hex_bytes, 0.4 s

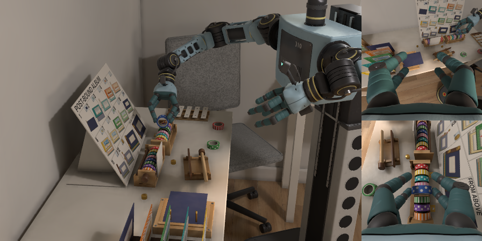R -67 712 1581, -9 70 -71, -99 0 13, 36, tips 19 -26 131, 19 26 131, -19 28 131, -19 -28 131. L 202 497 1138, -79 53 32, 37 0 93, 56, tips 19 36 131, 19 -36 131, -19 -36 131, -19 36 131. Base. Camera 814, 0 42 91, 100 0 0

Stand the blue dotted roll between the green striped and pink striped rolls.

7CB7FB824800800800AD08008008008008008008007D67F48008277F38008008008008008007DD800800800800800800800800800800800800800800800
